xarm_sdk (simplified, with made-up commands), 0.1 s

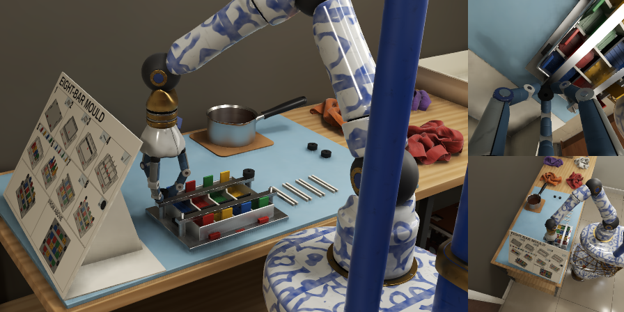R 442 212 82, 1 -1 -100, -98 -20 -1, 21, tips 0 -19 146, 16 8 146, -16 9 146. Base. Camera -595 789 701, 74 -53 -41, -57 -82 4
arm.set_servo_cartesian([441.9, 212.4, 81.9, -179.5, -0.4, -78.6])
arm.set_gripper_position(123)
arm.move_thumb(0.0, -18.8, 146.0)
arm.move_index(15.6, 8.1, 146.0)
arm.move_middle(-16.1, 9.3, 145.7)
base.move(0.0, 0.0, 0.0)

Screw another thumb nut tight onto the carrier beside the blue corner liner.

arm.set_servo_cartesian([440.5, 210.6, 81.6, -179.5, -0.5, -81.3])
arm.set_gripper_position(35)
arm.move_thumb(0.0, -9.4, 141.5)
arm.move_index(2.3, 2.3, 139.8)
arm.move_middle(-4.8, 2.6, 139.8)
base.move(-0.1, -0.1, 0.0)
